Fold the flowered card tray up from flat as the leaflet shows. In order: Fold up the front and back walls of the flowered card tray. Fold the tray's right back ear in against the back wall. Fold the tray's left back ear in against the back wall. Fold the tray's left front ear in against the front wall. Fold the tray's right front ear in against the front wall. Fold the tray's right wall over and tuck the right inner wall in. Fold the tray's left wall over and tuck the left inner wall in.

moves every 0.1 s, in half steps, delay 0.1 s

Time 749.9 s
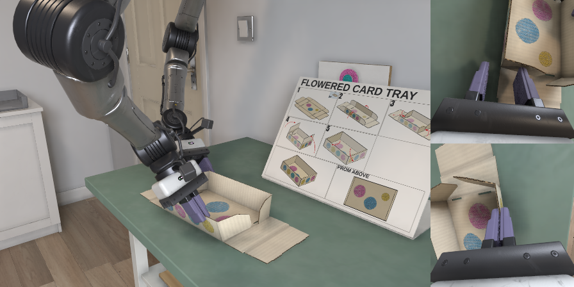C518 R486596423551583479429526434001e452502373 L485597480546563438428486432041e466513569

L518500473
L514500478
hold
L498500503500500500514
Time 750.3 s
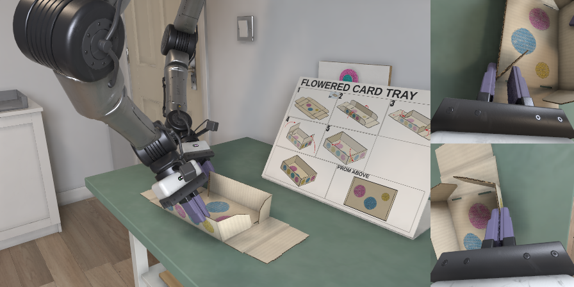C518 R486596422551583479429526435001e452502373 L488597474546563438428486432021e465514565

L483500525
L474500538
L478500529
hold
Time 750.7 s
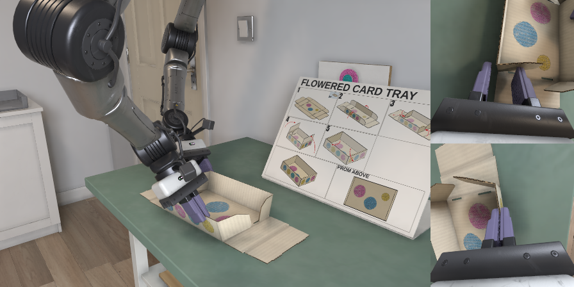C518 R486596423551583479429526434001e452502373 L485597479546563438428486432035e465513568

hold
hold
hold
hold
L500472500502498501500
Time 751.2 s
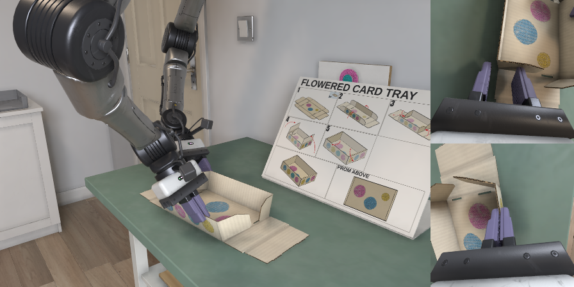C518 R486596423551583479429526434001e452502373 L484597479546563438428486432035e465513569

L499448502500496503500
L492446504499486512500
L491462506498474519500
L486472505499468522500
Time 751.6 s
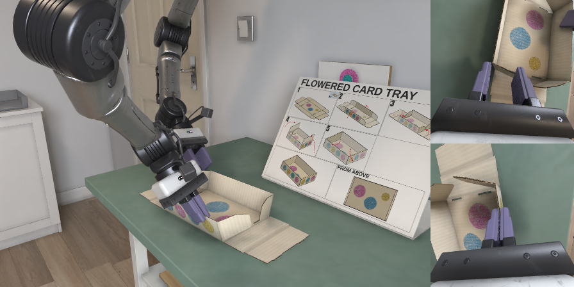C518 R486596423551583479429526434001e452502373 L484589480546566441433482428035e459509571

L480478507499466522500
L474482508497466523500
L470488510497468523493
L468494509497468523500
